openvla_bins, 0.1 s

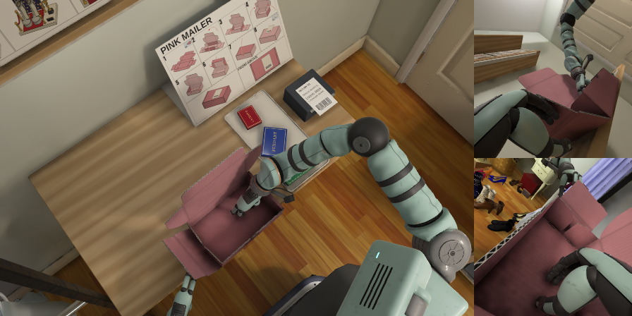R 29 155 1387, 1 36 93, -85 49 -18, 26, tips 12 18 104, 17 55 104, 3 58 105. L -121 337 1263, 18 -43 88, -16 87 46, 33, tips 13 -17 105, 18 -62 105, 4 -63 105. Base. Camera 2222, 0 -37 -93

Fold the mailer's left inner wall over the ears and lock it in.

128 128 128 128 128 128 83 128 128 128 128 128 128 128 128 128 130 118 128 127 135 145 103 128 128 128 128 128 128 128 128 128 128 128 128
